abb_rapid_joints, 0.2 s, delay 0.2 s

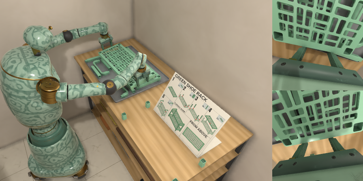R joints 93 20 -58 49 100 -120 -28, 706 -241 868, 11 -2 -99, 99 1 11, 70. L joints 97 30 -71 51 109 -112 -34, 699 311 869, 11 2 -99, -99 -2 -11, 70. Torso joints 199. Base. Camera 79 -1163 1825, 39 62 -68, 85 -53 -1
T_ROB_R: MoveAbsJ [92.7,19.6,-57.9,48.7,99.9,-119.7,-27.7], vmax, fine, tool0;
T_ROB_R: g_MoveTo 70.3;
T_ROB_L: MoveAbsJ [97.3,29.9,-71.0,50.9,108.6,-111.7,-33.9], vmax, fine, tool0;
T_ROB_L: g_MoveTo 70.4;
Set_torso [199.2];
Set_base [0.0,0.0,0.0];

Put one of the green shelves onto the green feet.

T_ROB_R: MoveAbsJ [95.3,25.4,-58.6,60.0,113.9,-131.8,-14.5], vmax, fine, tool0;
T_ROB_L: MoveAbsJ [101.2,33.4,-72.1,62.0,119.3,-121.0,-20.6], vmax, fine, tool0;
T_ROB_L: g_MoveTo 70.2;
Set_base [-0.1,0.0,0.0];
